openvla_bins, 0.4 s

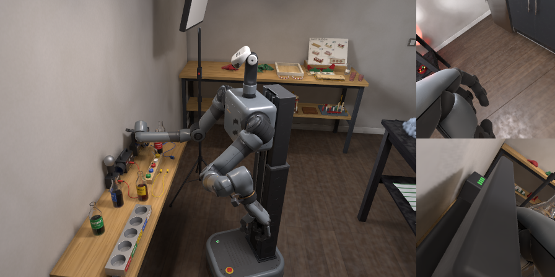R -415 38 2047, -9 83 54, 22 -52 83, 11, tips 17 32 123, 25 63 125, 6 57 124, -13 42 56. L 156 346 1094, -25 89 38, -95 -31 10, 10, tips 17 -28 108, 26 -65 109, 6 -44 75, -13 -41 67. Base. Camera 1084, 1 -87 -49

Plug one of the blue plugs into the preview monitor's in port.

124 130 126 128 128 128 0 128 128 128 128 128 128 128 128 128 128 128 128 128 128 128 128 128 128 26 128 128 128 128 128 128 128 128 128 128 128 128 128 128 128
